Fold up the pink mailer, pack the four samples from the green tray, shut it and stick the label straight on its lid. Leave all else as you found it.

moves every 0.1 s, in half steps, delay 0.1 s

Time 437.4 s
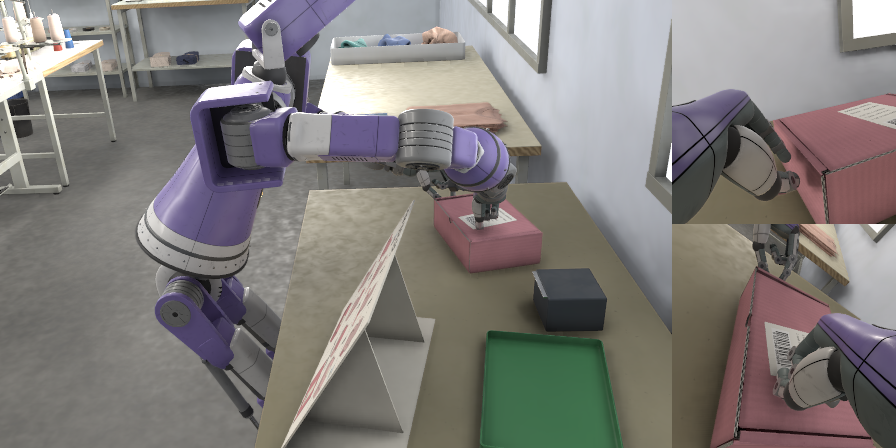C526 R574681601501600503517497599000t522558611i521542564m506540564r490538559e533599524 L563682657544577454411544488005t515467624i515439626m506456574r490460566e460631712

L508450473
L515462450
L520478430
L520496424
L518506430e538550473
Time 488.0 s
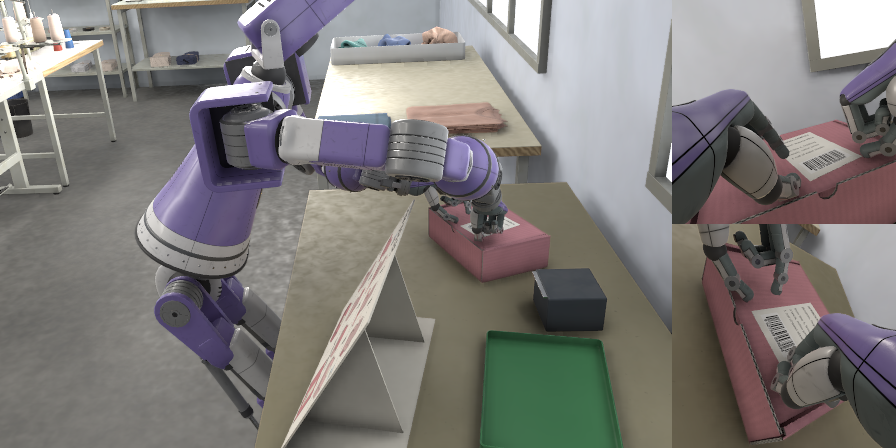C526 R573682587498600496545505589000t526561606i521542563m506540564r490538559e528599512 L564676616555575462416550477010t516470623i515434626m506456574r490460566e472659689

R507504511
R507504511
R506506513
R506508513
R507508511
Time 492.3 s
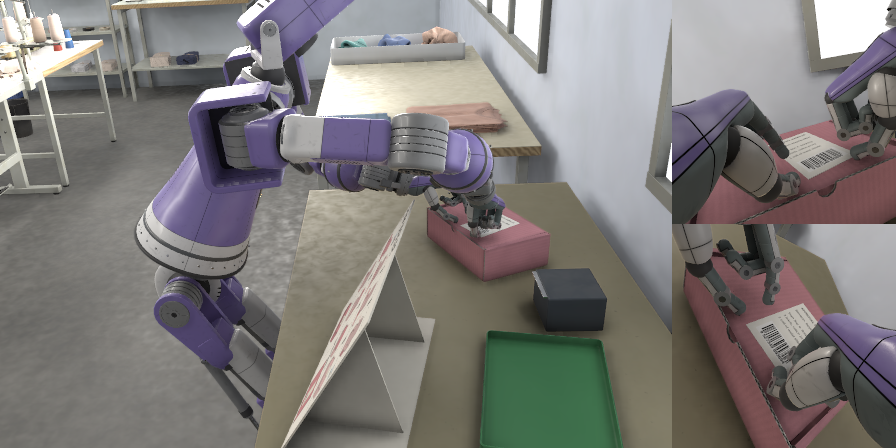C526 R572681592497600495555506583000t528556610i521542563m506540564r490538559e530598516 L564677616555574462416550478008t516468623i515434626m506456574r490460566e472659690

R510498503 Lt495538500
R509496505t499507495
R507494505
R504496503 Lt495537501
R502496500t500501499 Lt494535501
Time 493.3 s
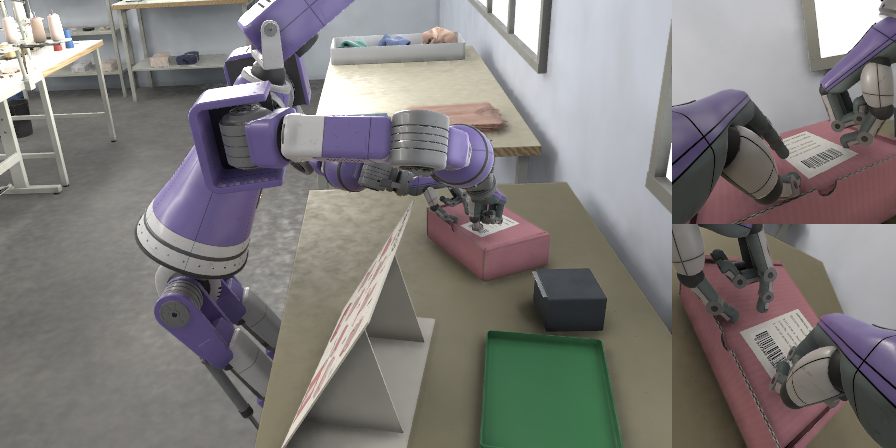C526 R573679593498600495555506583000t527561607i521542563m506540564r490538559e530596516 L564677616554575462416550478009t517469622i515434626m506456574r490460566e472659690

hold
R506502499502496502500
R510502497502492500500
R515500496504484499500
R519500496504478499500
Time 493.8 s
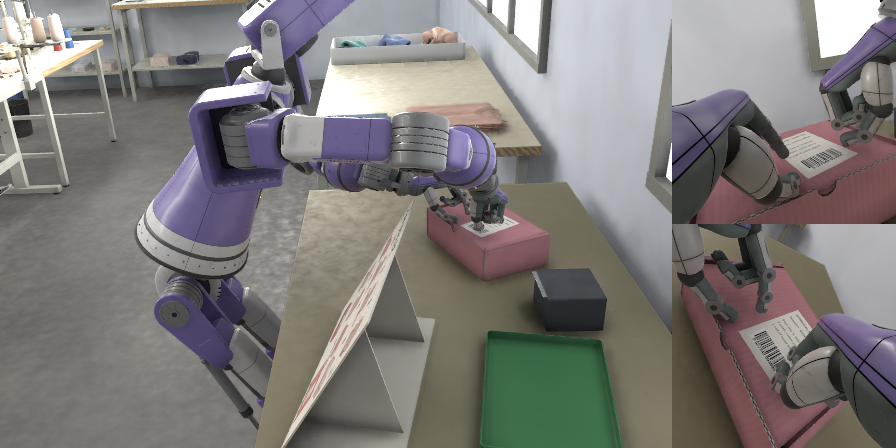C526 R574679593498600495552505585000t527561607i521542563m506540564r490538559e530597516 L564677616554575462416550478009t516469622i515434626m506456574r490460566e472659690

R525500493504472499500 Lt493537501
R529500494504468499500
R529500494506466499500 Lt492537501
R529500494506466499500
R525500493506468497500
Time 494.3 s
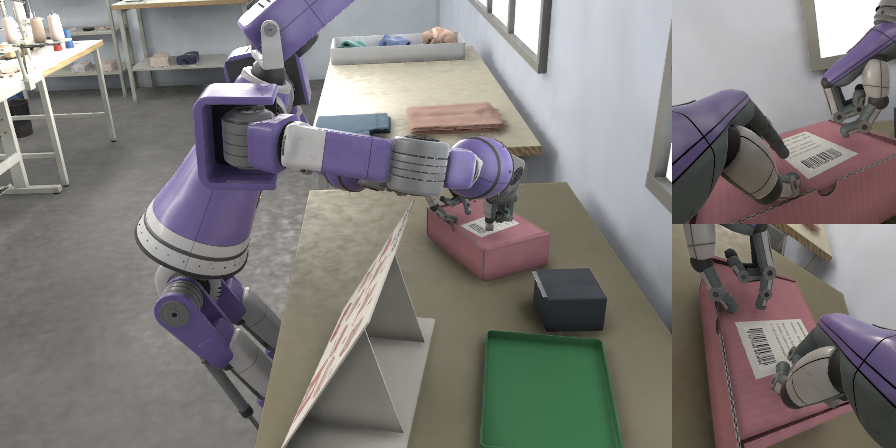C526 R580678592499600500527500596000t527561607i521542563m506540564r490538559e529607515 L564677616554575462416550478009t516469622i515434626m506456574r490460566e472659690

R521500495506472497500
R516502498502482498500
R512502500500488500500 Lt492537501
R506502499500494500500e503498508
R504502499e502494502
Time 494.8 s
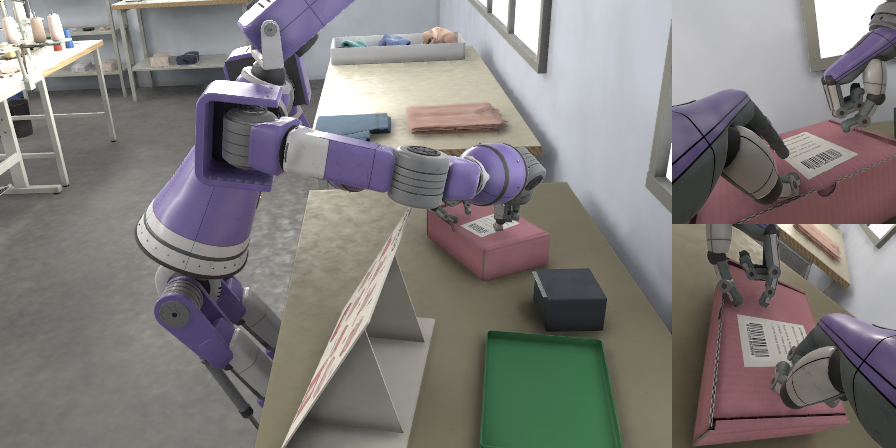C526 R584678591500600503508497600000t527561607i521542563m506540564r490538559e530613519 L564677616554575462416550478009t516469623i515434626m506456574r490460566e472659690

Lt492538500
hold
hold
Re504482503 Lt493537501
Re507464507
Re509456511
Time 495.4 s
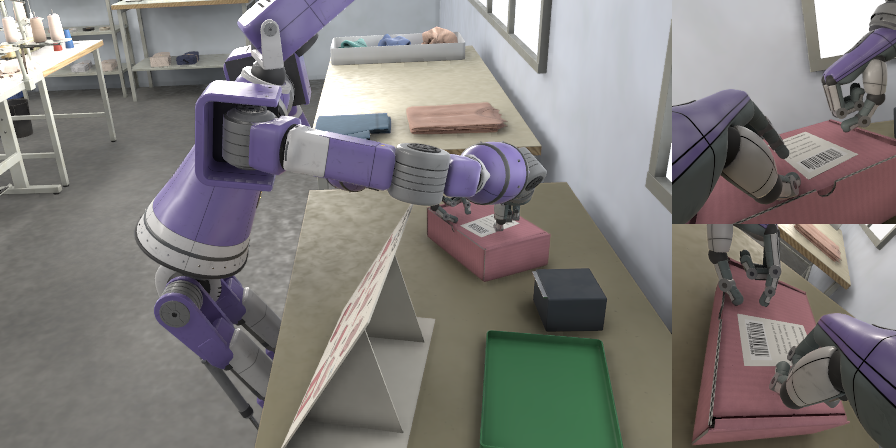C526 R584678591500600503508497600000t527561607i521542563m506540564r490538559e531611520 L564677616554575462416550478009t516469623i515434626m506456574r490460566e472659690

Re506456513
Re506460515
Re506464517 Lt493536500
Re506466519
Re505466523 Lt493535500
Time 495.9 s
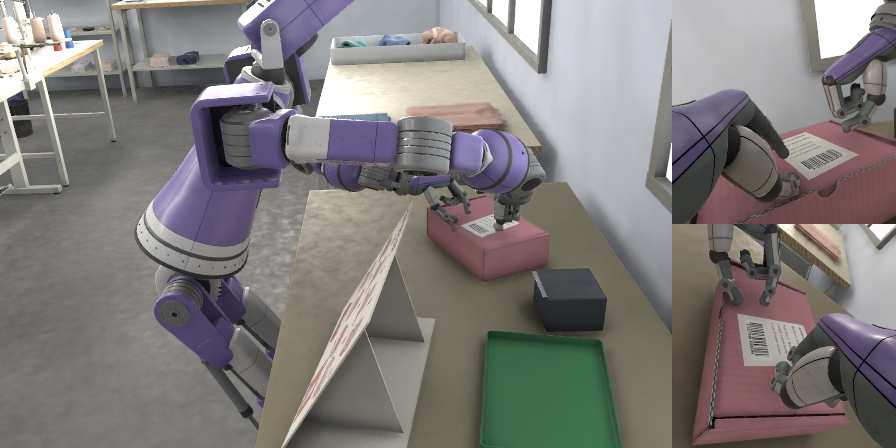C526 R584678591501600503508497600000t527561607i521542563m506540564r490538559e532601523 L564677616554575462416550478009t516469623i515434626m506456574r490460566e472659690

hold
hold
hold
Lt493534501
hold
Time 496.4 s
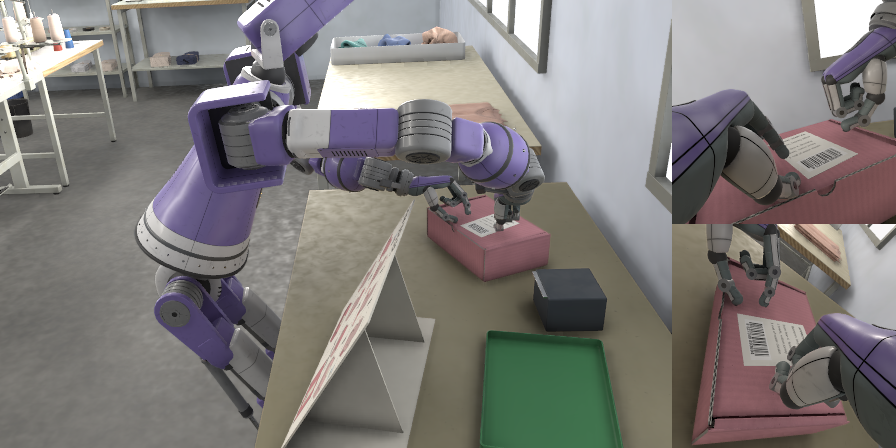C526 R584678591501600503508497600000t527561607i521542563m506540564r490538559e533596526 L564677616554575462416550478009t516469622i515434626m506456574r490460566e472659689

hold
R504506499
R504514499
R502520500
R502524500
R504522501502500500500e499526496
R504518501e499526494 Lt492534502
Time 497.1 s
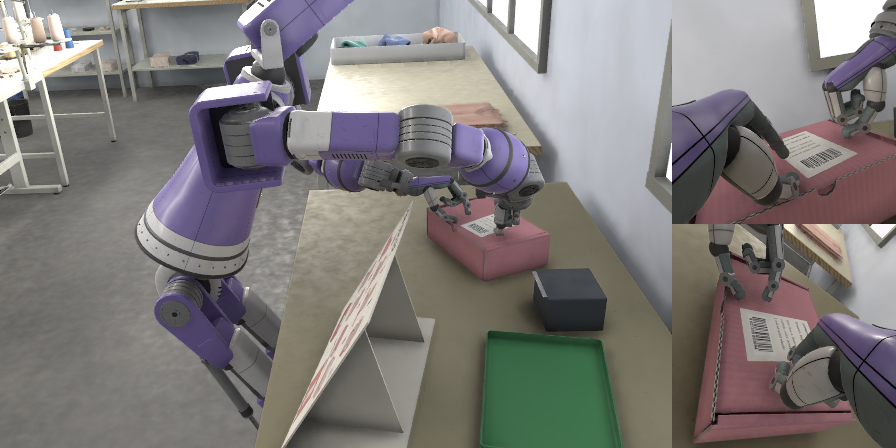C526 R584681591500600503508497600000t527561607i521542563m506540564r490538559e533599527 L564677616554575462416550478009t516469622i515434626m506456574r490460566e472659689

R504514499e499518496
R502512498e499516496
R502510500 L501528496
L501526496t493535501
L499518496
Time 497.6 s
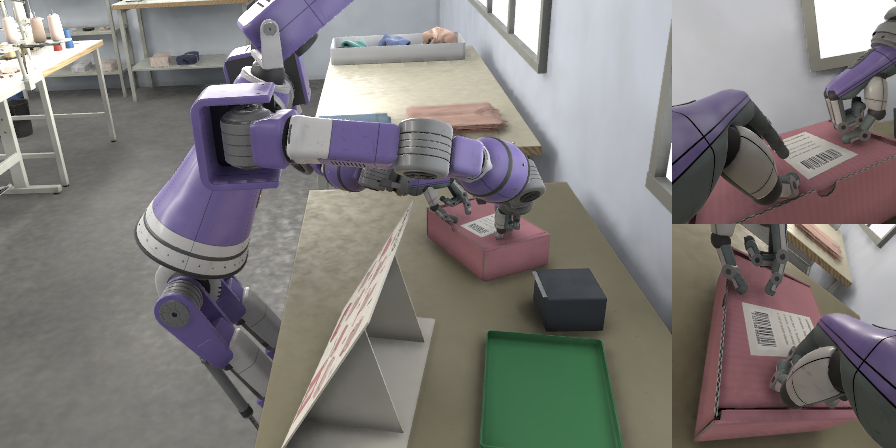C526 R584683591500600504509496600000t528562605i521542563m506540564r490538559e533603525 L564677616555575462416550478009t516469622i515434626m506456574r490460566e472659689

L499508496
L499498496
L497490496
L498490498t495525500
L500488498502502500500t496517499e511490508
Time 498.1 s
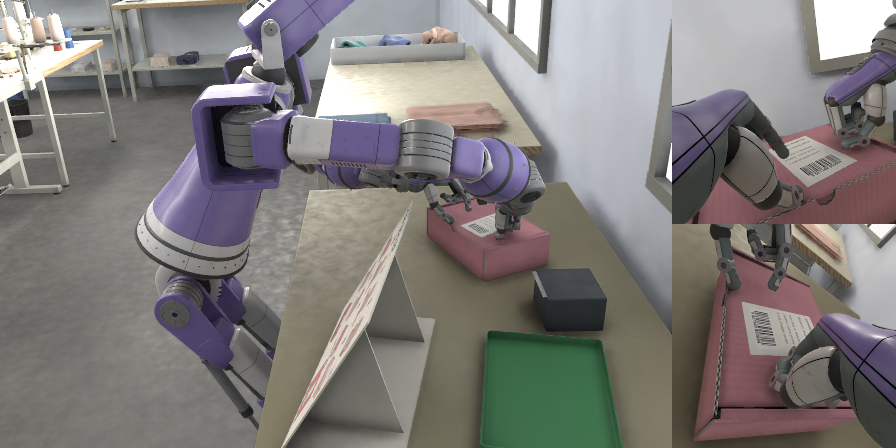C526 R585683591500600505508495600000t528562604i521542563m506540564r490538559e533604525 L564674615554575462416549478024t513484625i515434626m506456574r490460566e473659690

L501492496508506499500t497509499
L501496492515512496500t499502500
L502500488523518491500t500497500
L504500488528520490500t502493501
L504500486528522490500t502490500
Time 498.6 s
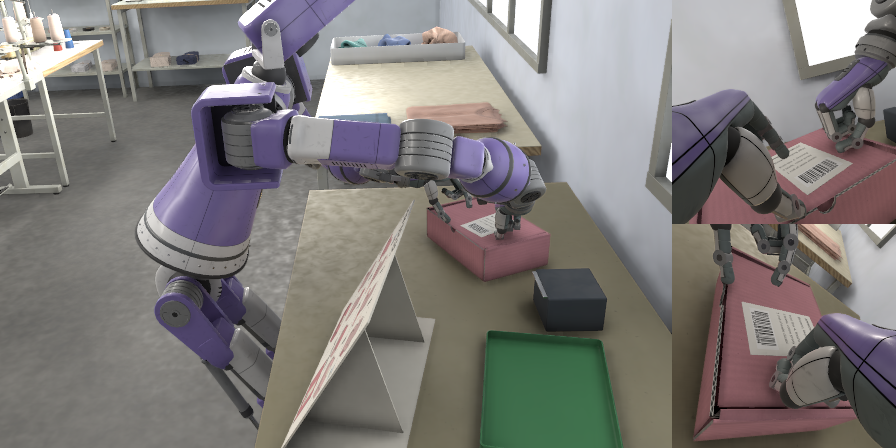C526 R585683591500600505508495600000t528562604i521542563m506540564r490538559e533603525 L564672614553577466416554490032t510492625i515434626m506456574r490460566e477656692

L506500487528522490500t503487500
L506500489530522490500t503487499
L504500486530522490500t503490499
L504500486528522490500
L504500486528522490500
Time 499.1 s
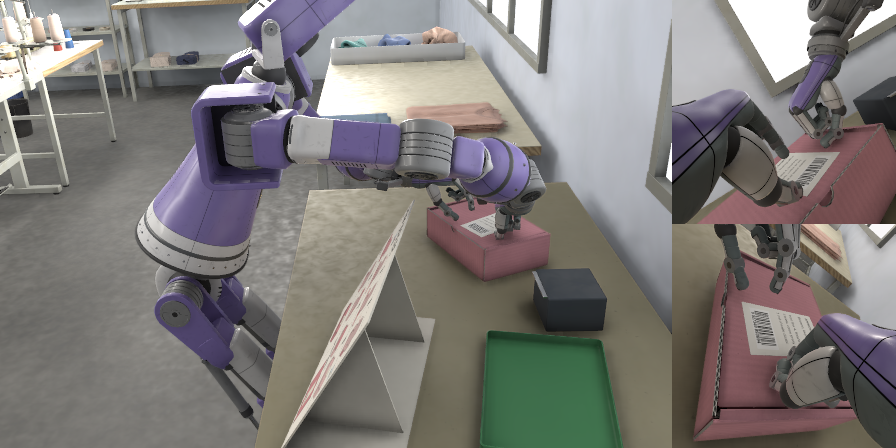C526 R585683591500600504508495600000t528562604i521542563m506540564r490538559e533603525 L565672611555580476423560522016t514476625i515434626m506456574r490460566e483651694

L506500489530522490500
L504500486529522492500
L504500486527522492500e531472506
L504500486528522490500
L504500488528522490500
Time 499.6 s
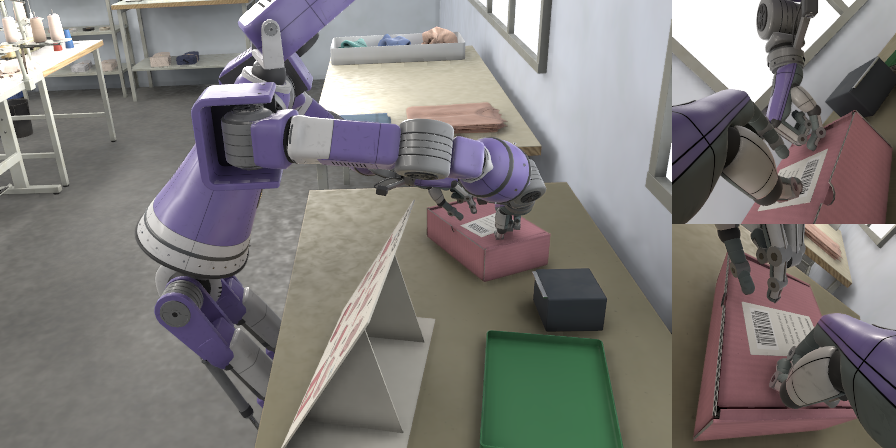C526 R585683591500600505508495600000t528562604i521542563m506540564r490538559e533603525 L566671608559580486436557552014t515474624i515434626m506456574r490460566e489646695

L504500486530522490500
L504500486530522490500
L504500486528522490500
L504502488527520492500
L504500488527520492500
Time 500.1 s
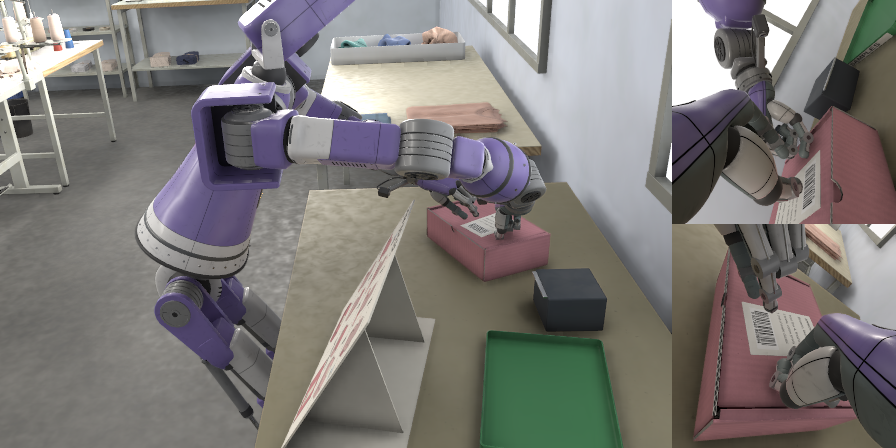C526 R585683591500600505508495600000t528562604i521542563m506540564r490538559e533603525 L567671604565576494454545577014t515474624i515434626m506456574r490460566e497640696

L504500486530522490500
L504500486530522490500
L504500488527522492500
L504502488527522492500
L506504489525520491500
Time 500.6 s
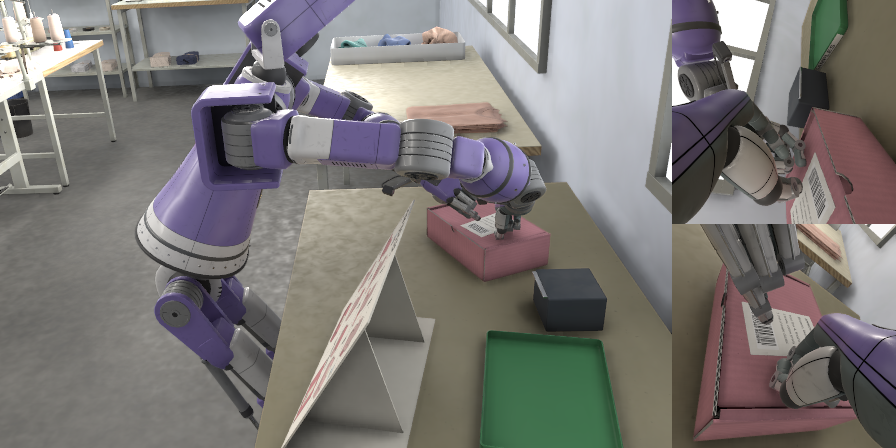C526 R585683591500600505508495600000t528562604i521542563m506540564r490538559e533603525 L568671601571570500474525593014t515474624i515434626m506456574r490460566e504633694

L508508487521516493500e526478487
L510514487513510496500e520488487
L510520489
L507518491
L507514495
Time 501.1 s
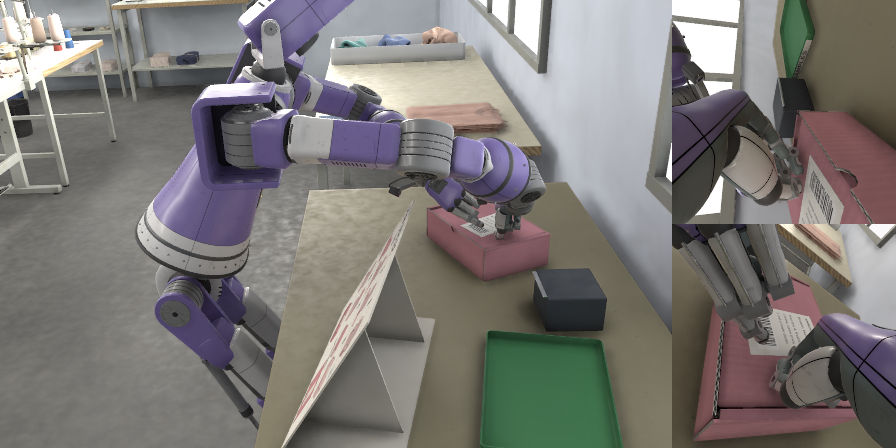C526 R585683591500600505508495600000t528562604i521542563m506540564r490538559e533603525 L570673598575566502487512599014t515474624i515434626m506456574r490460566e510629691

L506506497
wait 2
L500502500
Lt500502500i500498500
L502504502
L502508502i500498500
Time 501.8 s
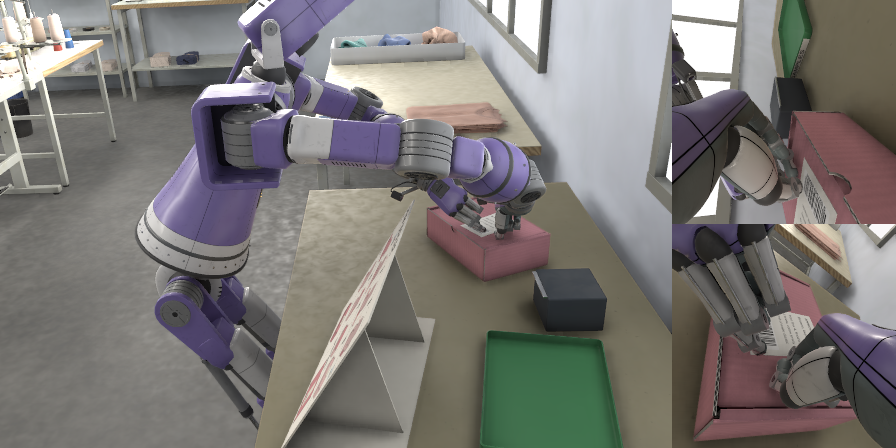C526 R585683591500600505508495600000t528562604i521542563m506540564r490538559e533603525 L571675597575566502487512598014t515474624i515433626m506456574r490460566e510631690

L502512502
L502514502
L502516502
L502514500
L502512500t501500500
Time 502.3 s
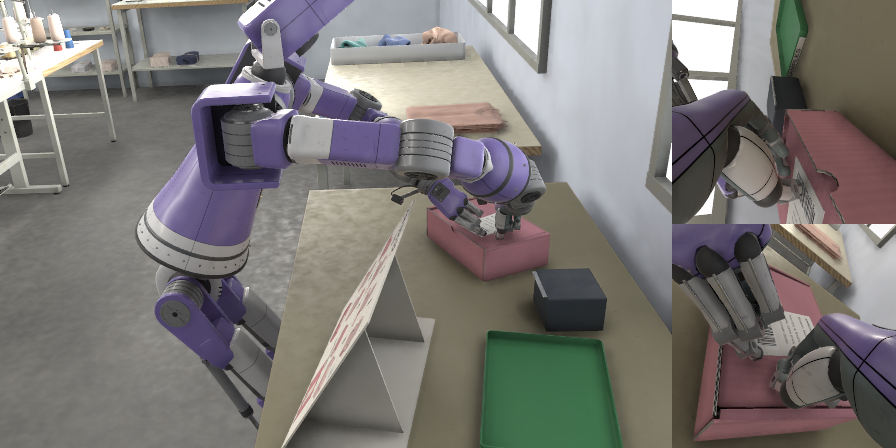C526 R585683591500600505509495600000t528562604i521542563m506540564r490538559e533603525 L571678598575566502487512598016t514475624i515432626m506456574r490460566e509632690

L502512500
R500504500 Lt504500500
R500500500 L504510503t506500501
R500492500e499496494 Lt507500501
R500486500e499498492 Lt508500501
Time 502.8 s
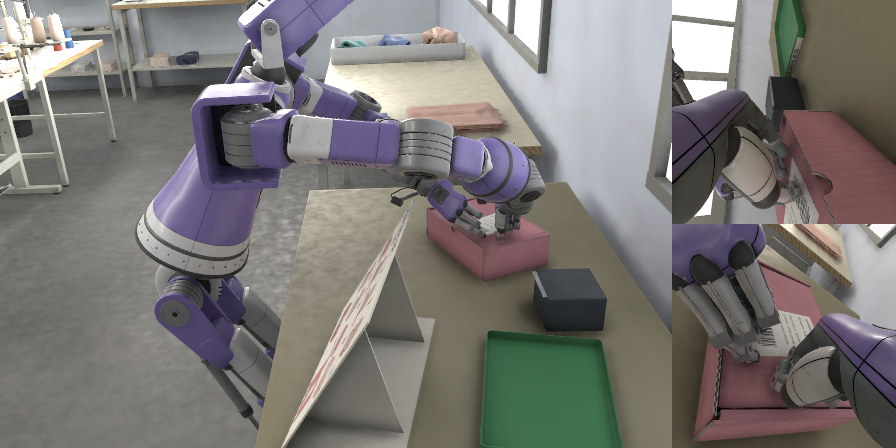C526 R585683591500600504508496600000t527562605i521542563m506540564r490538559e533603525 L571678597576565502487512598016t511475624i515432626m506456574r490460566e509633689

R502484500e501500494 Lt509501501
R502488500e499500494 Lt510501501
Lt511501501
hold
Lt512501500
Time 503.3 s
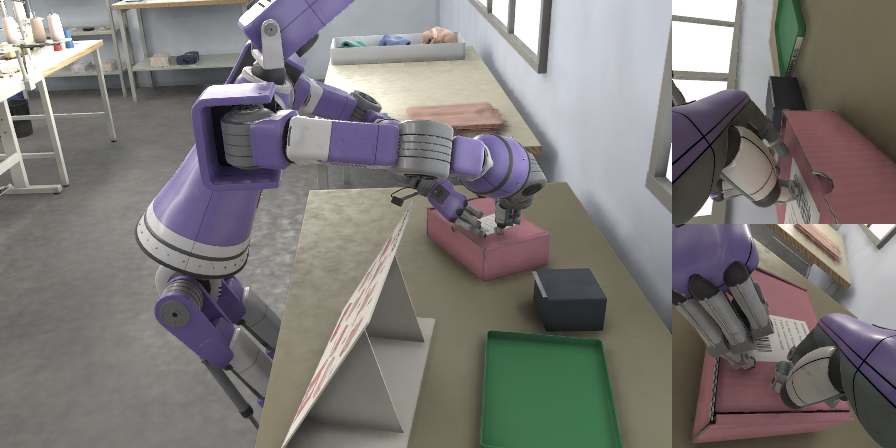C526 R584680591500600504508496600000t527561607i521542563m506540564r490538559e532603523 L571678598576565502487511599016t511475624i515432626m506456574r490460566e509633689

hold
Lt513501500
R502500500
Lt513501501
Lt514501501
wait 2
Lt515501500
R500500500
Rt497500503
R502500500t495500504 Lt515501500
Rt494500504
